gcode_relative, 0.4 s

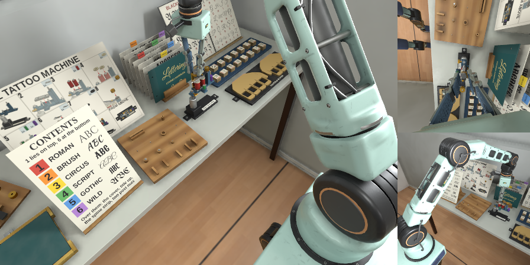R 586 -198 196, 1 -1 -100, 95 32 0, 22. Base. Camera 78 279 682, 48 -44 -76, -72 -69 -5

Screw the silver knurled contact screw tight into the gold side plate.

G91 G1 X0.0 Y0.3 Z-0.2 A0.0 B0.5 C45.7 S22.4
